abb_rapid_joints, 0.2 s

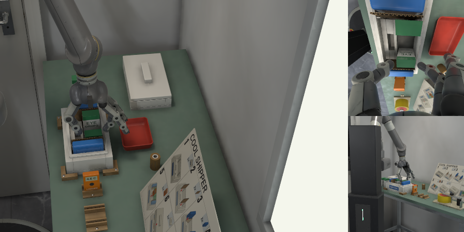R joints -22 37 -45 137 43 27 -39, 386 -152 121, -5 -12 -99, 86 -52 2, 61, tips 0 -44 176, 30 102 173, 0 41 178, -30 100 174. Torso joints 872. Base. Camera -331 -1225 1394, 51 51 -69, 74 -67 4
MoveAbsJ [-22.2,37.0,-44.7,136.7,42.9,27.2,-39.4], vmax, fine, tool0;
g_MoveTo 61.1;
Set_thumb [0.0,-43.6,175.6];
Set_index [30.3,102.1,173.2];
Set_middle [0.0,40.8,178.0];
Set_ring [-30.3,99.6,174.3];
Set_torso [872.1];
Set_base [0.0,0.0,0.0];

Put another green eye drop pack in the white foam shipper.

MoveAbsJ [-29.7,35.1,-50.3,136.5,37.7,31.9,-34.5], vmax, fine, tool0;
g_MoveTo 66.9;
Set_thumb [0.0,-46.8,175.6];
Set_index [30.3,117.6,162.9];
Set_middle [0.0,43.9,178.3];
Set_ring [-30.3,118.0,162.0];
